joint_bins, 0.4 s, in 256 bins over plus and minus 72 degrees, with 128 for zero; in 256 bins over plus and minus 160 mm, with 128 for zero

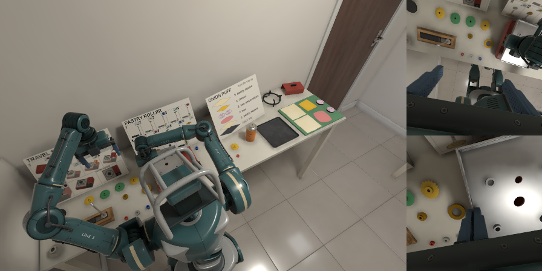R joints 105 5 -95 84 -74 88 -98, 428 57 125, 0 1 -100, -7 -100 -1, 2. L joints 163 32 -127 83 145 -110 40, 358 213 420, 0 0 -100, 0 -100 0, 110. Torso joints 360. Base. Camera -263 52 1101, 59 -27 -76, -47 -88 -5

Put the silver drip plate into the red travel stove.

127 127 127 128 126 127 127 0 128 128 128 128 128 128 128 255 128 128 128 128
